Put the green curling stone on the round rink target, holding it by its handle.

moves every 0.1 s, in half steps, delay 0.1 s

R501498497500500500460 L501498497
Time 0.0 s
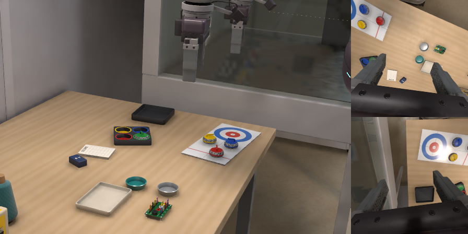C522 R551599645501600499480499402094e592493615 L514590543500600500481500402094e564491518

R488506488501508502460
R464518472502518506460
R443530453501526508482
R427538442502528510500
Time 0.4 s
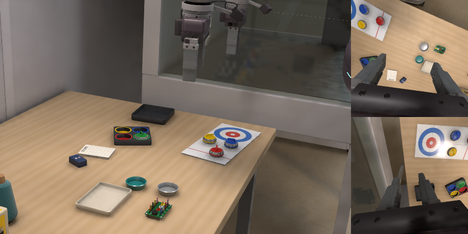C522 R546602641499600500472500404036e590494614 L514589543500600500481500402094e564491518

R418542437502528510500
R417544434502528510500
R417544434503528512500
R417544436503526512500 L504498498
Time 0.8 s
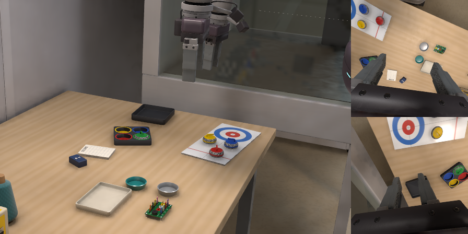C522 R529611628493600503452500412036e579502609 L514590543500600500481500402094e564491518

R417544436503526512500
R417544436503528512500
R416544436503528512500
R417544436500528511500
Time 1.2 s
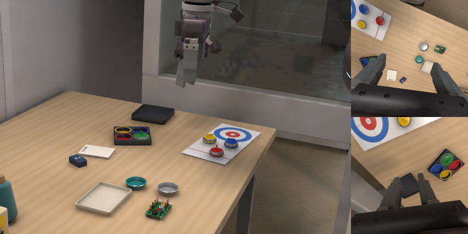C522 R511621615488599508435499424036e568513601 L514589543500600500481500402094e564491518

R418544437500528511500
R419546439503528512500
R427552442503528512500
R436554449503526512500
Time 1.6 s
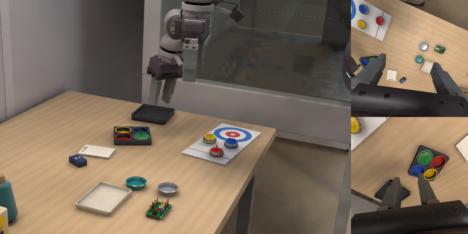C522 R494632602484598513421496439036e559530592 L514589543500600500481500402094e564491518

R454552463503526512500
R472546480503528512500
R488530492502520510500
R497512499
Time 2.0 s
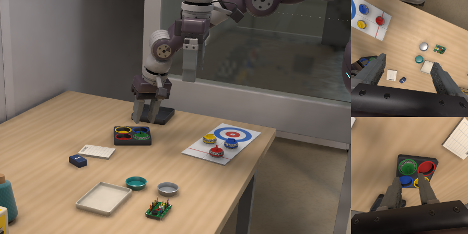C522 R485643596481596519411492455036e555550585 L514590543500600500481500402094e564491518

hold
hold
hold
R502498499500502500500
R502502499500500500500
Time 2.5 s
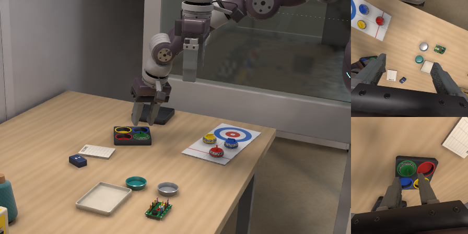C522 R484644596480596519410490457036e556552585 L514589543500600500481500402094e564491518

R501518502500494500500
R500532504500488500500
R502532504500486500500
R501520502501488502500
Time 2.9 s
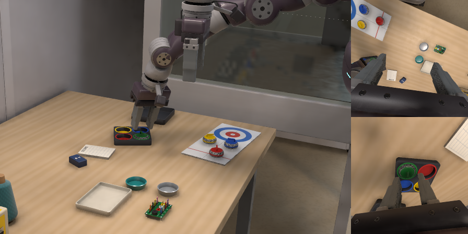C522 R484649596480596518413491452036e556558586 L514589543500600500481500402094e564491518

R502508499
hold
R502498499
hold
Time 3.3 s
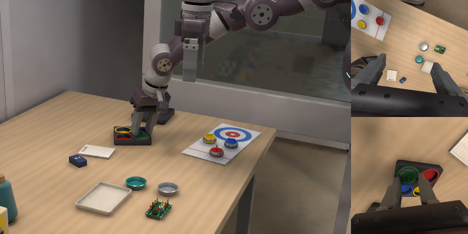C522 R484651597478596518415490448036e556559586 L514589543500600500481500402094e564491518

hold
hold
R504498498500498500500
R506496499
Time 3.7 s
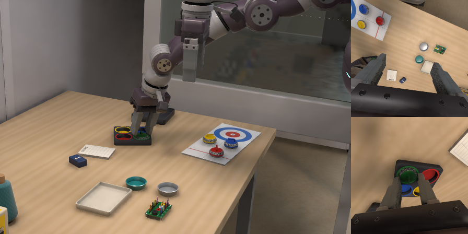C522 R484651597478596517415490448036e556559586 L514589543500600500481500402094e564491518

R506494499
hold
hold
hold
R502498499500500500464
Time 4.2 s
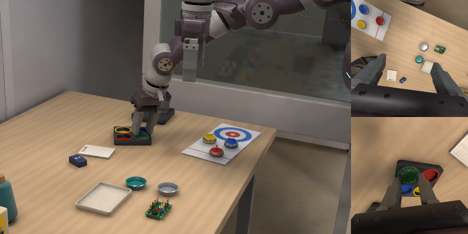C522 R484650596478596517415490448036e556558586 L514589543500600500481500402094e564491518

hold
hold
hold
hold
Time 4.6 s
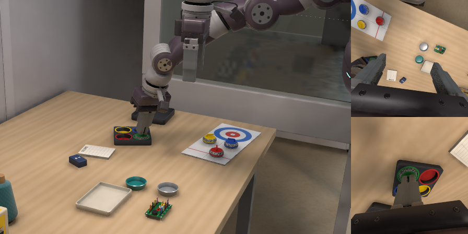C522 R484651596478596517415490448003e556558586 L514589543500600500481500402094e564491518

hold
R503478501
R504458500
R517440504500494500500
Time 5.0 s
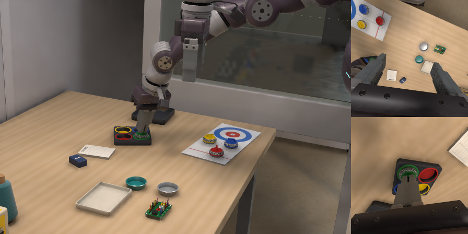C522 R484648597478596517415490448003e556556586 L514590543500600500481500402094e564491518

R536434508502488499500
R566448517501484497500
R592470526500484496500
R604488529500484496500
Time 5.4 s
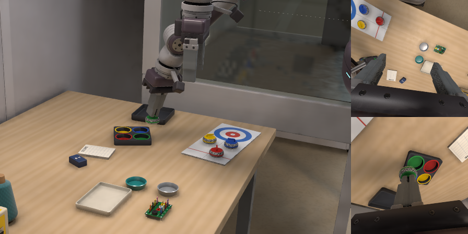C522 R496636600476596515421490439003e560532588 L514589543500600500481500402094e564491518

R607496530503484497500
R607500530503484497500
R607500530501484497500
R607500530501484497500
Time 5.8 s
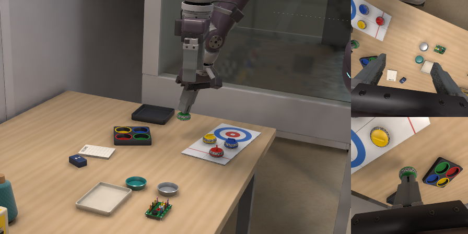C522 R516636605475596514428492431003e567523592 L514589543500600500481500402094e564491518

R608502527503484497500
R608504527503484497500
R604508529501484497500
R592520526501484497500
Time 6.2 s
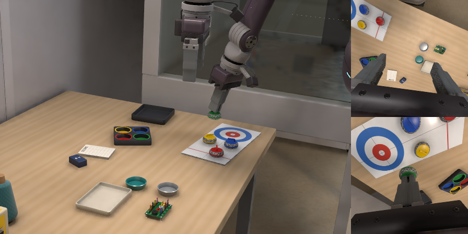C522 R538636611475596512437493422003e581518597 L514589543500600500481500402094e564491518

R572534519503484497500
R543540510503484497500
R519536505501484497500
R506522499502490499500
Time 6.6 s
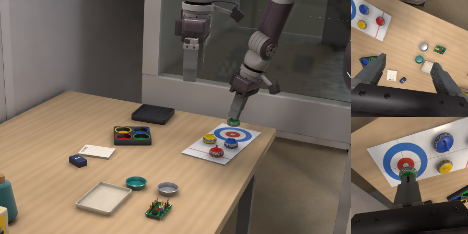C522 R551644615475596509447495415003e590523600 L514589543500600500481500402094e564491518

R502506499
hold
hold
hold
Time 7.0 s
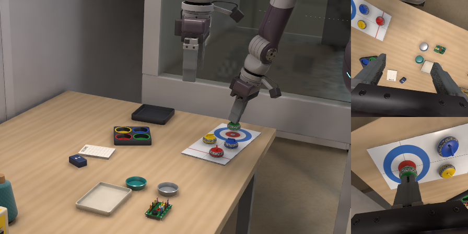C522 R551645615475596509450495414003e591525600 L514589543500600500481500402094e564491518

hold
hold
R499500498
hold
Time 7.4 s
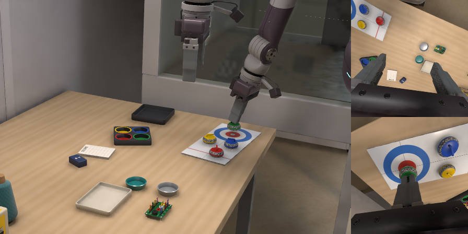C522 R551645615475596509449495414003e591525600 L514589543500600500481500402094e564491518

hold
hold
R503510501
R503522501
R503520501
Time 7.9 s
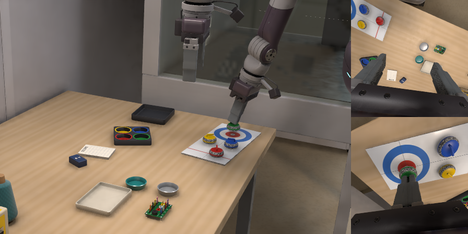C522 R551647615475596509449495414003e590526601 L514589543500600500481500402094e564491518

R502510499
hold
R504500498
hold
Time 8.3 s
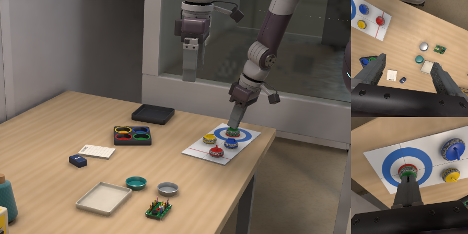C522 R551650615475596509449495414003e591530600 L514589543500600500481500402094e564491518

hold
R502500499500500500537
hold
hold
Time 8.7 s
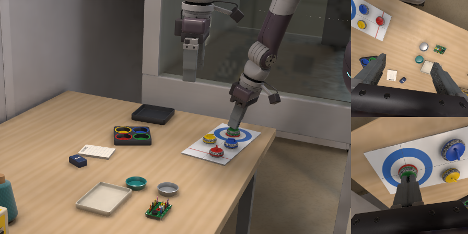C522 R551650615475596509449495414035e591530601 L514589543500600500481500402094e564491518

hold
R499494498
R501476497
R502454499
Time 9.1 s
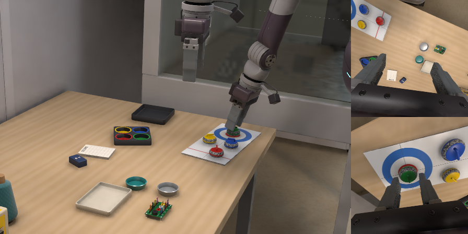C522 R551649615475596509449495414040e590530601 L514589543500600500481500402094e564491518

R502424499
R502406499
R504416498
R504442498
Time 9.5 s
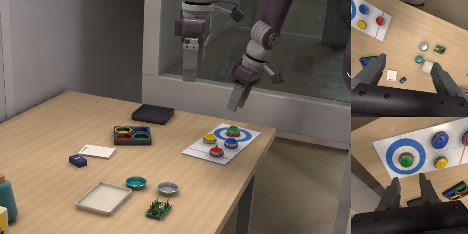C522 R551633615474596509449495414040e591515600 L514589543500600500481500402094e564491518

R502470499
hold
R502498499
hold
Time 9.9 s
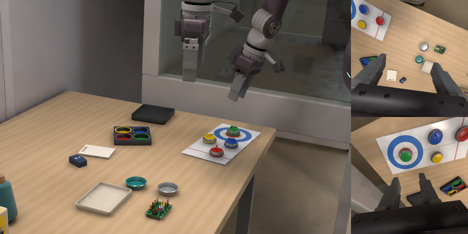C522 R551628615475596509449495414040e591507601 L514590543500600500481500402094e564491518

hold
hold
hold
hold
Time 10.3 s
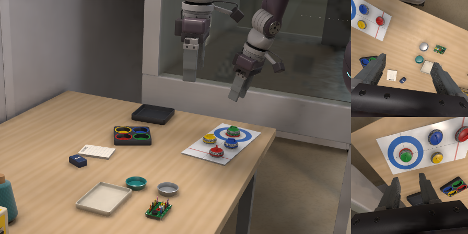C522 R551627615475596509449495414040e591507601 L514589543500600500481500402094e564491518

hold
hold
hold
hold
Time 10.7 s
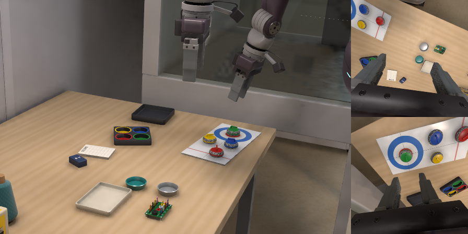C522 R551628615475596509449495414040e591507601 L514589543500600500481500402094e564491518

done
